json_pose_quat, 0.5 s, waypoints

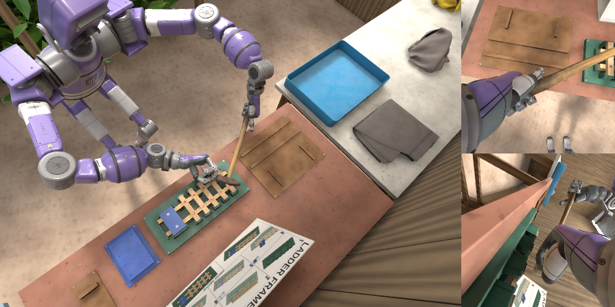R 709 5 866, 98 -14 -15, 15 99 4, 0, tips 17 40 106, 19 51 108, 7 44 68, -10 42 60. L 606 261 873, -46 -54 -71, -72 -25 65, 0, tips 64 -97 79, 22 -38 63, 6 -41 52, -12 -41 47. Base. Camera 905 -242 1770, -22 37 -90, 76 64 8
{"right": {"position": [0.709, 0.005, 0.866], "rotation": [0.652, 0.070, 0.755, -0.032], "gripper": 0.000, "thumb": [0.017, 0.040, 0.106], "index": [0.019, 0.051, 0.108], "middle": [0.007, 0.044, 0.068], "ring": [-0.010, 0.042, 0.060]}, "left": {"position": [0.606, 0.261, 0.873], "rotation": [0.376, 0.787, -0.485, -0.059], "gripper": 0.000, "thumb": [0.064, -0.097, 0.079], "index": [0.022, -0.038, 0.063], "middle": [0.006, -0.041, 0.052], "ring": [-0.012, -0.041, 0.047]}, "base": [0.000, 0.000, 0.000]}

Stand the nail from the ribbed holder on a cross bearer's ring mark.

{"right": {"position": [0.709, 0.006, 0.854], "thumb": [0.018, 0.043, 0.104], "index": [0.019, 0.049, 0.107], "middle": [0.006, 0.044, 0.068], "ring": [-0.010, 0.041, 0.059]}, "left": {"position": [0.605, 0.261, 0.875], "rotation": [0.385, 0.782, -0.489, -0.046], "thumb": [0.064, -0.095, 0.080], "index": [0.022, -0.039, 0.058], "middle": [0.005, -0.045, 0.052], "ring": [-0.013, -0.041, 0.047]}}
